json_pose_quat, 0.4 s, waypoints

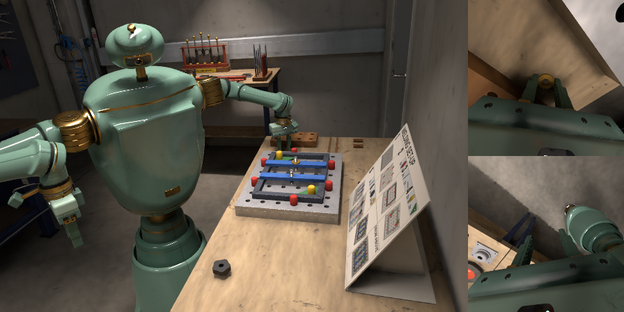R 365 -359 172, 1 0 -100, -100 1 -1, 50. L 133 560 12, 0 0 -100, -40 -92 0, 30. Base. Camera 1194 -438 674, -75 51 -42, 60 79 -10
{"right": {"position": [0.365, -0.359, 0.172], "rotation": [0.004, -0.703, 0.711, -0.003], "gripper": 0.050}, "left": {"position": [0.133, 0.560, 0.012], "rotation": [0.001, 0.979, -0.205, 0.000], "gripper": 0.030}, "base": [0.000, 0.000, 0.000]}

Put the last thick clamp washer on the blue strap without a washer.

{"left": {"position": [0.174, 0.532, 0.072], "rotation": [0.001, 0.979, -0.204, -0.001], "gripper": 0.021}}
